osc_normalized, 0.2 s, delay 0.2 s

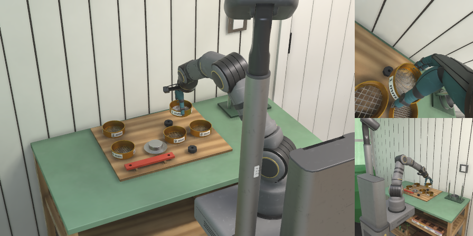R 581 34 111, 1 0 -100, 96 -28 0, 75, tips 13 -8 104, 18 80 105, 3 80 105. Base. Camera -917 750 1096, 77 -36 -53, -43 -90 -1

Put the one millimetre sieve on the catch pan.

[-0.101, -0.274, -0.012, 0.000, -0.005, 0.060, -0.50, 0.000, 0.000, 0.000, 0.000, 0.000, 0.000, 0.000, 0.000, 0.000, 0.000, 0.000, 0.000]
